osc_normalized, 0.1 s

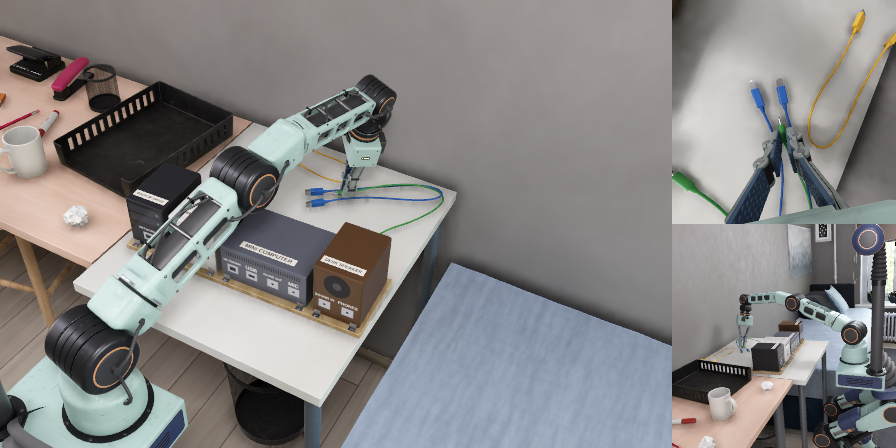R 730 -94 780, 12 21 -97, 76 60 23, 10. Base. Camera -449 -637 1815, 67 32 -66, 46 -89 4

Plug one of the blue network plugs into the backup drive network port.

[-0.005, 0.002, -0.002, -0.001, 0.007, -0.066, 1.00, 0.000, 0.000, 0.000]
